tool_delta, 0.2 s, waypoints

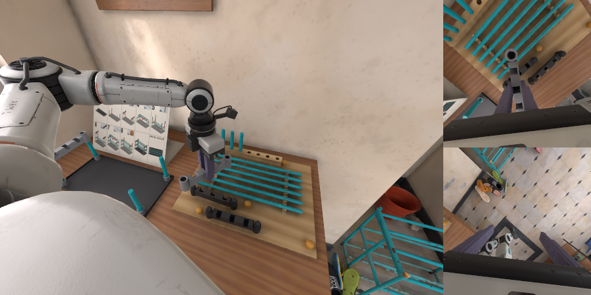R 470 307 -179, 0 100 0, 26 0 -97, 128. L -46 421 375, 1 100 0, 58 -1 -82, 22. Base. Head 40 40. Camera 573, 0 64 77, 100 0 0

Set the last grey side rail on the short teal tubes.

R500500500500500500500 L466466494501499481479 E499500
